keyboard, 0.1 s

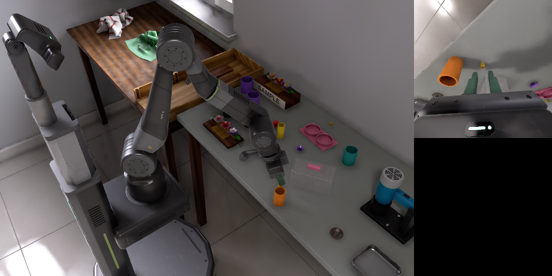R 202 1021 869, 33 95 1, -3 0 100, 24. Base. Camera 1068, -3 69 73, 100 5 0

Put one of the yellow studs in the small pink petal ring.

> f6 w1 e1
